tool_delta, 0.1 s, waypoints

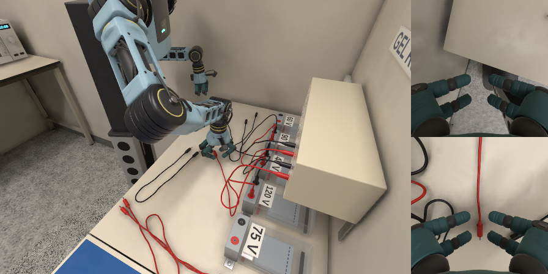R 38 563 577, -1 100 0, -97 -1 -24, 25, tips 19 -20 109, 19 20 109, -19 20 109, -19 -20 109. L -20 523 1018, 14 99 -2, -13 0 -99, 24, tips 19 20 109, 19 -20 109, -19 -20 109, -19 20 109. Base. Camera 580, -1 63 78, 100 2 0

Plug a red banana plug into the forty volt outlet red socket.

R498499510500500500501i500500500m500500500r500499500 L500500500500500500501t500501501i500500500m500498500r500500500 B500500500
